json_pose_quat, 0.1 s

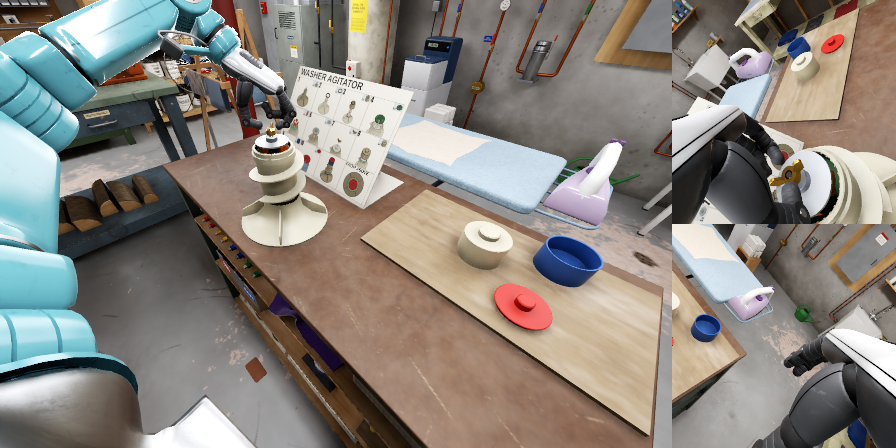R 397 -367 421, 0 0 -100, 100 0 0, 96, tips 15 -12 123, 21 106 124, 4 106 125. L 532 434 227, -1 1 -100, -57 82 2, 13, tips 17 -27 107, 17 -67 108, 6 -44 74. Base. Head 33 42. Camera 181 46 428, 62 40 -67, 55 -84 0
{"right": {"position": [0.397, -0.367, 0.421], "rotation": [0.000, 0.707, 0.708, 0.001], "gripper": 0.096, "thumb": [0.015, -0.012, 0.123], "index": [0.021, 0.106, 0.124], "middle": [0.004, 0.106, 0.125]}, "left": {"position": [0.532, 0.434, 0.227], "rotation": [0.005, 0.299, -0.954, -0.008], "gripper": 0.013, "thumb": [0.017, -0.027, 0.107], "index": [0.017, -0.067, 0.108], "middle": [0.006, -0.044, 0.074]}, "base": [0.000, 0.000, 0.000], "head": [0.577, 0.733]}

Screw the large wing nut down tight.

{"right": {"position": [0.397, -0.368, 0.421]}, "left": {"position": [0.532, 0.433, 0.236], "rotation": [0.004, 0.528, -0.849, -0.004], "index": [0.017, -0.066, 0.108]}, "head": [0.575, 0.732]}
